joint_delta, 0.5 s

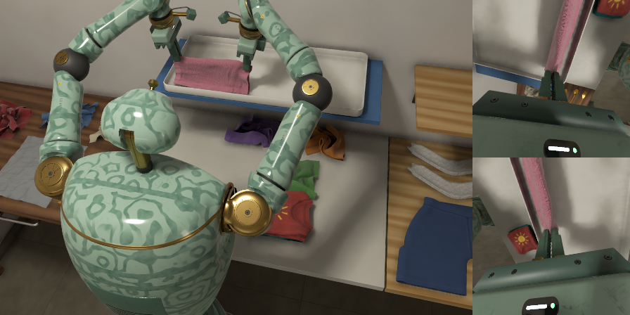R joints 131 23 -96 68 -104 120 -82, 547 -122 450, 11 14 -98, 99 -2 11, 4. L joints 124 19 -84 65 154 -129 8, 548 97 450, 11 -14 -98, -99 -2 -11, 4. Torso joints 318. Base. Camera -475 -379 1217, 64 19 -74, 24 -97 -4

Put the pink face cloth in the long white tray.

R469436465359503512409496 L464441505359479477428496 B500500500
